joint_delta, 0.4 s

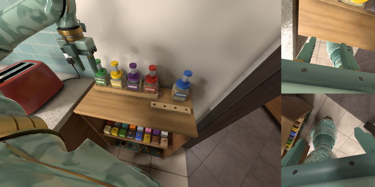R joints 160 74 -109 124 -116 151 -159, 299 -340 324, 0 -1 -100, -49 -87 1, 110. L joints 126 83 -93 120 160 -141 111, 357 397 230, 0 0 -100, 28 -96 0, 52. Torso joints 307. Base. Head 27 48. Camera 148 36 461, 59 31 -74, 46 -89 0

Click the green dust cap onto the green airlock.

done
